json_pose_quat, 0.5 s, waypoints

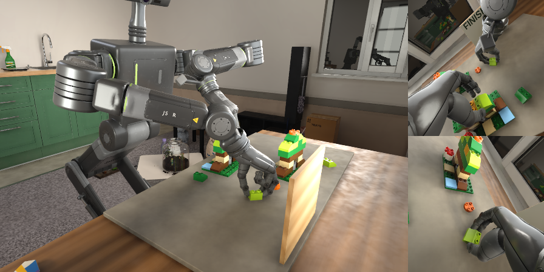R 624 -126 770, 0 0 -100, 67 74 0, 26, tips 15 27 124, 23 67 125, 5 67 125, -10 42 56, -22 41 51. L 460 -40 865, 1 -1 -100, -100 1 -1, 33, tips 15 -22 124, 23 -71 125, 6 -69 126, -10 -43 56, -22 -42 51. Base. Camera 880 -691 1117, -57 76 -31, 80 60 1
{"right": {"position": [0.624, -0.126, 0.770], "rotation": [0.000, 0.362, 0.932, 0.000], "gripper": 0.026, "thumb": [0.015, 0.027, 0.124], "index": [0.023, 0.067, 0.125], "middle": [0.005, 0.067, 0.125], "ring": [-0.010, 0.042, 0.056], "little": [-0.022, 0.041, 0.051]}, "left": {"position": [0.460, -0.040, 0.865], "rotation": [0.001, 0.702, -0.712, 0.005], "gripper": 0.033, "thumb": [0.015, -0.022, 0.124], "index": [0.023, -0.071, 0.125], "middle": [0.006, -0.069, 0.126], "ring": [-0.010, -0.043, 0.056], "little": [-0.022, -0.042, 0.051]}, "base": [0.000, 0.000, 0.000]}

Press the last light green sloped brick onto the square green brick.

{"right": {"position": [0.613, -0.111, 0.793], "rotation": [-0.001, 0.380, 0.925, -0.001], "gripper": 0.011, "thumb": [0.018, 0.058, 0.112], "index": [0.022, 0.052, 0.120], "middle": [0.005, 0.051, 0.119], "ring": [-0.010, 0.042, 0.057], "little": [-0.021, 0.041, 0.051]}, "left": {"position": [0.529, 0.023, 0.907], "rotation": [0.001, 0.657, -0.754, 0.003], "gripper": 0.041, "thumb": [0.015, -0.017, 0.124], "index": [0.024, -0.074, 0.125], "middle": [0.006, -0.075, 0.126], "ring": [-0.010, -0.040, 0.064], "little": [-0.022, -0.040, 0.057]}}
